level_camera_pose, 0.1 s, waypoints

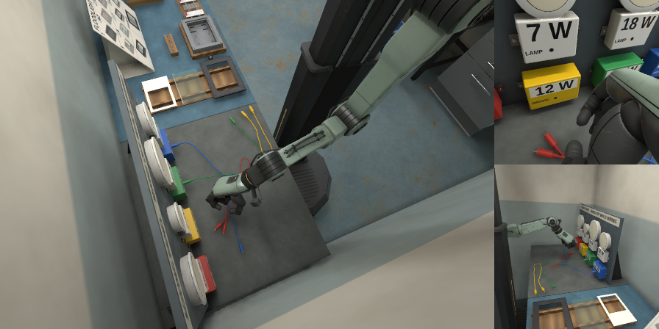R -17 849 170, -3 89 -46, -95 13 30, 13, tips 22 34 129, 23 79 130, 8 53 89, -13 49 80. Base. Camera 946, 6 92 38, 100 -7 0
R496712292497589454405513530013t500500500i500500500m500500500r500500500 B500500500

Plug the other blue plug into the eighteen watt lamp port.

R505718277508589455401504490013r500500498
